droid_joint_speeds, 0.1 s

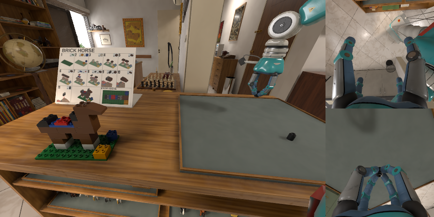R joints 44 114 -74 104 -73 57 -55, 290 -611 939, 1 0 -100, -58 -81 -1, 10, tips 0 -11 122, 11 0 122, 0 12 122, -12 0 122. L joints 128 88 -79 107 -47 115 -35, 305 326 1308, -1 0 -100, 0 -100 0, 126, tips 0 73 123, 73 0 123, 0 -73 123, -73 0 123. Torso joints 472. Base. Head -35 28. Camera 151 -53 1094, 72 -51 -46, -58 -82 0

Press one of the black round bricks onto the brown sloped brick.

[0.17, -0.15, 0.35, 0.53, -0.33, 0.34, 0.89, 1.00, 0.000, 0.000, 0.000, 0.000, 0.000, 0.000, 0.000, 0.000, 0.000, 0.000, 0.000, 0.000, 0.00, 0.00, 0.00, 0.00, 0.00, 0.00, 0.00, 0.00, 0.000, 0.000, 0.000, 0.000, 0.000, 0.000, 0.000, 0.000, 0.000, 0.000, 0.000, 0.000, 0.000, 0.000, 0.000, 0.00, 0.00, 0.00]
